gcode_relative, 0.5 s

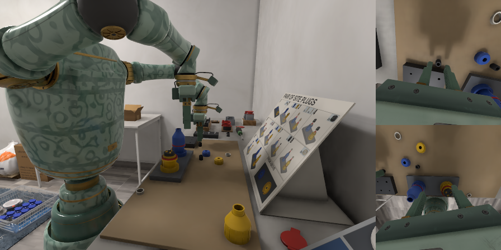R 453 -27 176, 0 1 -100, 26 -97 0, 64. L 468 221 52, 0 0 -100, 0 -100 0, 30. Camera 572 -614 303, -19 96 -22, 98 19 -1

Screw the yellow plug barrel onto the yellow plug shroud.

T1 G91 G1 X57.5 Y-98.5 Z0.6 A-0.4 B0.0 C54.5 S63.7
T2 G91 G1 X0.0 Y-0.2 Z0.0
